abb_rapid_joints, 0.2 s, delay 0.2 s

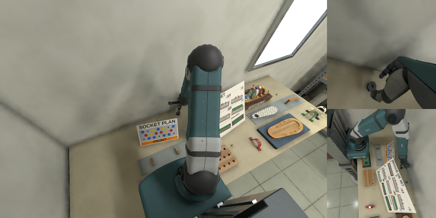R joints 24 40 119 -8 4, 515 -185 857, -11 9 -99, 88 -45 -14, 23, tips 15 20 124, 16 74 126, 6 43 74. Torso joints 676. Base. Head -23 52. Camera 9 144 1621, 57 -24 -79, -38 -92 0
MoveAbsJ [24.1,39.8,119.2,-7.7,3.5], vmax, fine, tool0;
g_MoveTo 23.4;
Set_thumb [15.3,20.3,124.1];
Set_index [15.6,73.9,125.6];
Set_middle [6.1,43.4,73.9];
Set_torso [676.4];
Set_base [0.0,0.0,0.0];
Set_head [-22.6,52.0];

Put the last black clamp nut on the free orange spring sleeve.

MoveAbsJ [24.0,44.8,118.1,-11.6,3.6], vmax, fine, tool0;
g_MoveTo 23.8;
Set_thumb [15.5,19.9,124.1];
Set_index [15.6,74.1,125.6];
Set_middle [6.0,43.5,73.4];
Set_head [-22.5,52.0];
